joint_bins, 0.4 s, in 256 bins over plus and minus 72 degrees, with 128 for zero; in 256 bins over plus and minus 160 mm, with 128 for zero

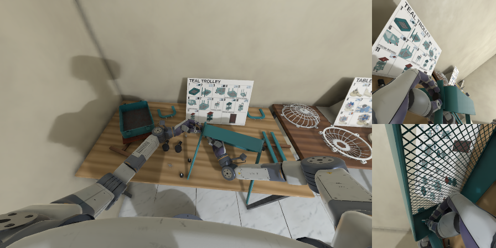R joints 53 36 -115 87 -81 -69 -95, 538 -76 135, 37 81 45, 92 -28 -26, 0, tips 15 39 124, 16 53 126, 6 44 65, -10 42 58, -22 41 52. L joints 23 14 -31 71 122 -48 -13, 552 -33 148, -30 -96 0, -95 30 -8, 14, tips 16 -33 124, 23 -61 125, 5 -62 125, -10 -42 56, -22 -42 51. Torso joints 690. Base. Head 5 49. Camera 127 6 679, 65 5 -76, 8 -100 0

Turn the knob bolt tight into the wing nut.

128 128 128 128 128 128 128 0 128 128 128 128 128 128 128 128 128 128 128 128 128 128 128 128 118 139 114 135 111 94 0 126 128 129 128 128 128 128 128 128 128 128 128 128 128 128 128 128 128 128 128 128
